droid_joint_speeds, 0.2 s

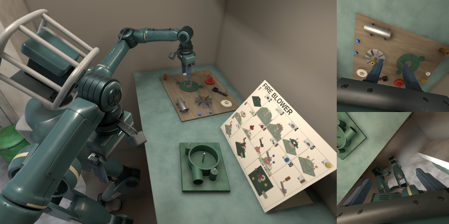R joints 151 52 -100 111 -40 112 -94, 277 -220 304, -1 0 -100, -35 -94 0, 110. L joints 139 60 -127 86 107 -96 44, 468 418 175, 8 5 -100, -42 91 1, 47. Torso joints 253. Base. Camera 416 -517 733, -3 75 -67, 100 5 1

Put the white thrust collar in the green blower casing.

[0.00, -0.01, 0.00, -0.01, 0.00, 0.00, 0.00, 0.00, -0.27, 0.39, 0.14, -0.32, -0.47, 0.05, -0.10, 0.63, -0.001, 0.000, 0.000, 0.00]
